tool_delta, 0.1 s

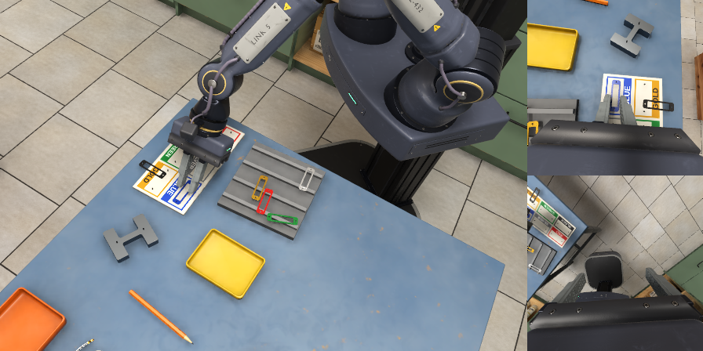R -13 524 901, 0 100 0, -32 0 95, 110. L -62 790 510, -24 86 -45, -88 0 48, 16. Camera 811, 9 82 56, 99 -11 0

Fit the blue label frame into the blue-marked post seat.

R500500500500500500500 L500500500500500500515
